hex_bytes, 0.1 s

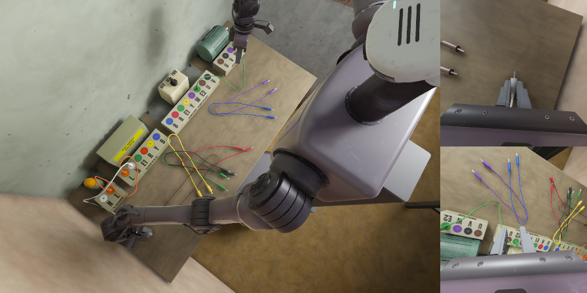R 111 848 577, -1 97 -25, -17 -25 -95, 24. L -248 1103 -84, 35 92 -14, -37 0 -93, 11. Base. Camera 1939, 4 97 25, 100 -5 0

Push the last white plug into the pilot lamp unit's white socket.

800800800800800800C8F80E8017CC800800800FFF800800800
